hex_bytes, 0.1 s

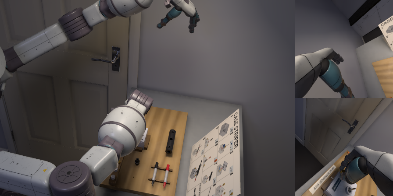R -8 1061 1130, -1 100 2, -8 -2 100, 7, tips 21 43 154, 34 71 154, 9 71 155. L 165 679 1331, -21 93 30, -97 -15 -21, 119, tips 21 14 152, 30 -130 154, 6 -130 154. Base. Camera 1157, 4 63 78, 100 -6 0

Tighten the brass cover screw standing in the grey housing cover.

8047FE7FD7F87F8974FFF800800800800800800800800800800800800800800800000800800800800800800800800800800800800
